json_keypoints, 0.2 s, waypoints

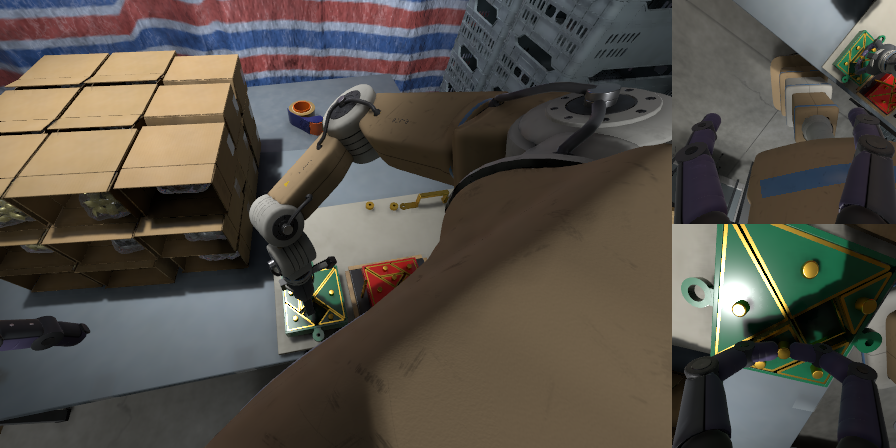R 271 -167 73, 1 0 -100, -92 40 0, 8, tips 0 -13 129, 0 12 130. L 254 129 503, 0 0 -100, 0 -100 0, 126, tips 0 75 146, 0 -74 147. Base. Head -48 56. Camera 63 -53 729, 37 -42 -83, -74 -67 0
{"right": {"points": [270.3, -167.8, 192.8, 283.6, -172.9, 72.9, 258.3, -162.0, 72.8], "thumb": [0.0, -12.6, 129.3], "index": [0.0, 11.6, 130.0]}, "left": {"points": [253.8, 128.8, 622.6, 253.7, 55.7, 502.6, 253.7, 201.8, 502.5], "thumb": [0.0, 74.6, 146.0], "index": [0.0, -74.0, 146.6]}, "base": [0.0, 0.0, 0.000], "head": [-0.839, 0.977]}

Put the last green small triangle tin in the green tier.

{"right": {"points": [270.5, -168.6, 187.5, 280.4, -172.2, 67.6, 262.0, -164.3, 67.5], "thumb": [0.0, -7.4, 126.8], "index": [0.0, 2.7, 125.5]}, "left": {"points": [253.7, 128.7, 622.6, 253.6, 55.6, 502.6, 253.5, 201.7, 502.6]}}
